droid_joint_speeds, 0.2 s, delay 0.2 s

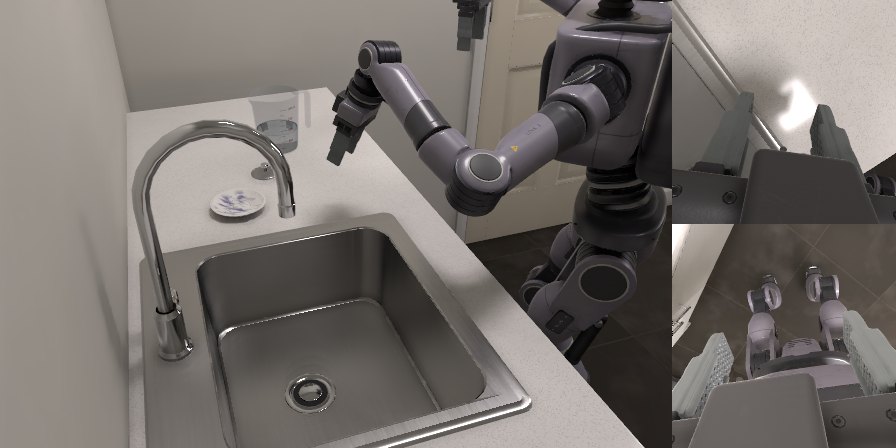R joints 114 7 -75 89 -65 107 -91, 341 3 1183, 0 0 -100, 0 -100 0, 94. L joints 55 66 -32 108 -109 99 -150, 470 394 1048, 37 0 -93, 1 -100 0, 50. Torso joints 392. Camera -22 1322 1549, 41 -74 -54, -88 -47 -3

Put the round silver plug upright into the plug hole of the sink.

[0.00, 0.00, 0.00, 0.00, 0.00, 0.00, 0.00, 0.00, 0.26, -0.59, -0.30, -0.68, -0.50, -0.34, -0.12, 0.47, 0.000]
